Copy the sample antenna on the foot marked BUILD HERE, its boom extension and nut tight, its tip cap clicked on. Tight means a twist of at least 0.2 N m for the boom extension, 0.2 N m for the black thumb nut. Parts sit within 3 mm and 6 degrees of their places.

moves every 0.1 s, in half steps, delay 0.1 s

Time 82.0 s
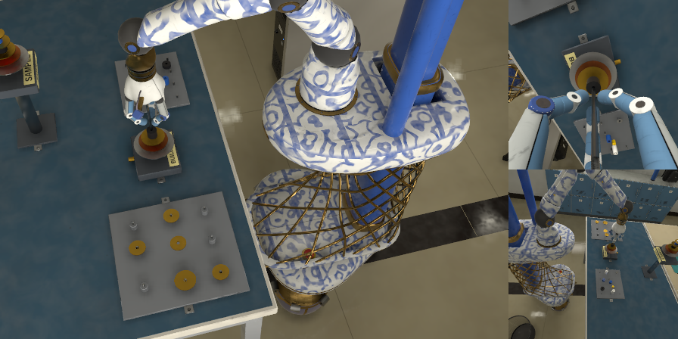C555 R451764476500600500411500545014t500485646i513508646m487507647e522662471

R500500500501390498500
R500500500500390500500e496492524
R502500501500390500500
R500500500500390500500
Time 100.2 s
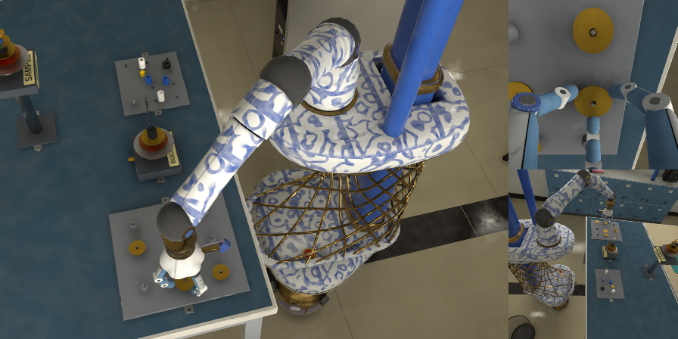C555 R475797389500600500475500403044t500470646i526515646m473515646e523693439

R499474502e510488502
R498458504
R500444504
R496428514
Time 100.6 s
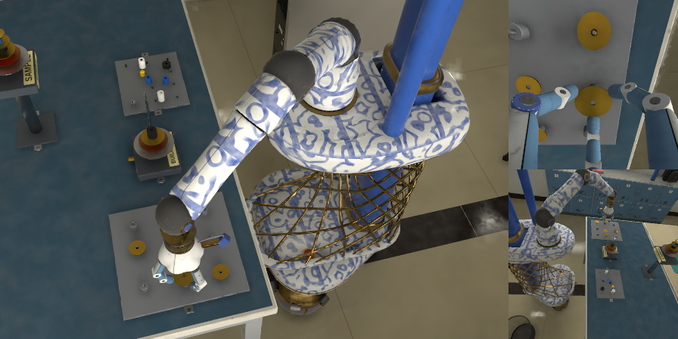C555 R474790389500600500475500403044t500470646i526515646m473515646e525690440

R493414525
R490408539
R487410551
R484416558
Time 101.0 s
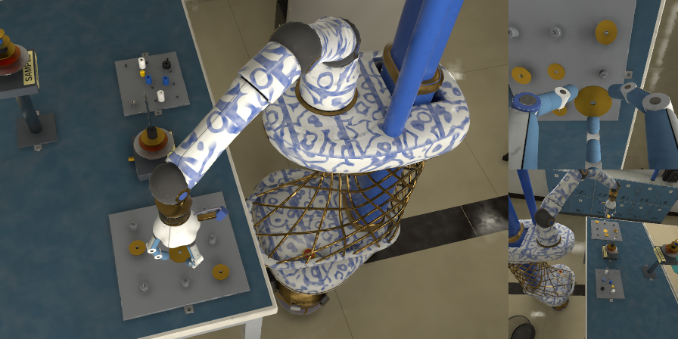C555 R473771396500600500475500403044t500470646i526515646m473515646e527680447

R481422566
R479428574
R478430578e513458547
R476436581
